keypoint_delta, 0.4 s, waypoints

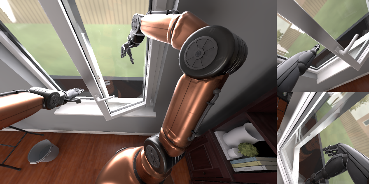R -66 298 527, 0 100 0, -68 0 73, 81, tips 13 -10 103, 18 89 104, 3 90 105, -11 90 102. L -340 445 318, 1 100 5, 25 5 -97, 24, tips 46 -87 62, 22 -118 84, 3 -129 85, -15 -122 81. Camera 1837, 0 75 66, 100 0 0

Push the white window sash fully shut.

R500500500 L549570490494503518511493529t499499501i501498497m500501501r500500501
